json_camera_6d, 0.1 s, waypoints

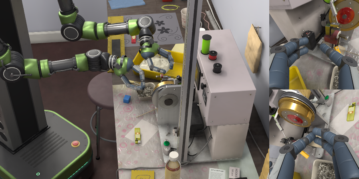R 28 -15 1861, 67 71 -22, -70 70 14, 0, tips 0 -5 145, 12 5 146, -12 5 147. L 138 -93 1933, 62 69 -37, -79 57 -25, 24, tips 0 21 146, 12 -20 147, -12 -20 146. Camera 1362, -1 -75 -66
{"right": {"position": [0.028, -0.015, 1.861], "rotation": [-0.248, -0.062, -0.967, -0.703, 0.698, 0.135], "gripper": 0.000, "thumb": [0.000, -0.005, 0.145], "index": [0.012, 0.005, 0.146], "middle": [-0.012, 0.005, 0.147]}, "left": {"position": [0.138, -0.093, 1.933], "rotation": [-0.040, -0.442, -0.896, -0.785, 0.569, -0.245], "gripper": 0.024, "thumb": [0.000, 0.021, 0.146], "index": [0.012, -0.020, 0.147], "middle": [-0.012, -0.020, 0.146]}}

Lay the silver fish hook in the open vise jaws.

{"right": {"position": [0.042, -0.026, 1.850], "rotation": [-0.232, -0.080, -0.969, -0.720, 0.684, 0.115], "gripper": 0.000, "thumb": [0.000, -0.005, 0.146], "index": [0.012, 0.005, 0.147], "middle": [-0.012, 0.005, 0.147]}, "left": {"position": [0.140, -0.094, 1.932], "rotation": [-0.045, -0.450, -0.892, -0.788, 0.565, -0.245], "gripper": 0.025, "thumb": [0.000, 0.021, 0.146], "index": [0.012, -0.020, 0.146], "middle": [-0.012, -0.020, 0.146]}}
